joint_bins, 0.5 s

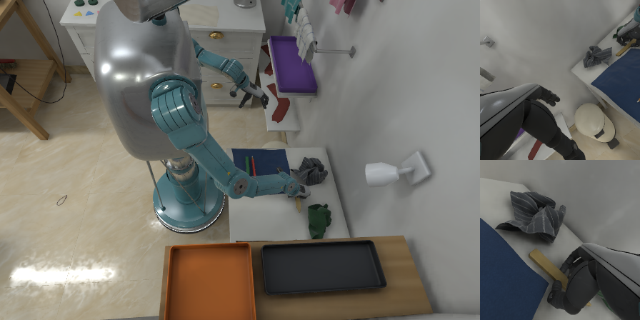R joints 26 21 -35 47 8 -28 41, 508 -317 -4, 0 0 -100, 98 -20 0, 8, tips 17 30 106, 18 64 107, 7 44 66. L joints 17 28 -50 120 2 -79 47, 384 102 193, 0 0 -100, -98 18 0, 96, tips 15 12 123, 21 -106 124, 4 -106 125. Torso joints 406. Base. Camera 58 -667 1079, 19 48 -86, 97 -24 8

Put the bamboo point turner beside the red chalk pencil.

122 136 130 152 131 113 128 14 128 128 128 129 127 128 128 129 127 128 128 128 128 128 128 128 255 128 128 128 128 128 128 128 128 128 128 128 128 128
